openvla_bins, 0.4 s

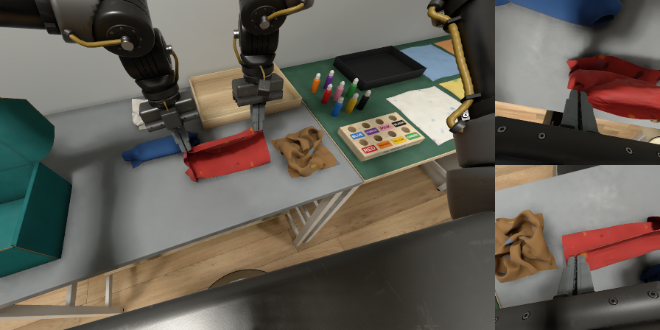R 26 -105 545, 3 74 67, -94 25 -23, 2. L -154 -48 510, 12 71 69, 93 -32 17, 2. Base. Head -14 55. Camera 515, 0 -57 -82

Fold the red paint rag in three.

121 124 157 122 131 126 10 121 124 157 123 130 127 10 128 128 128 128 128
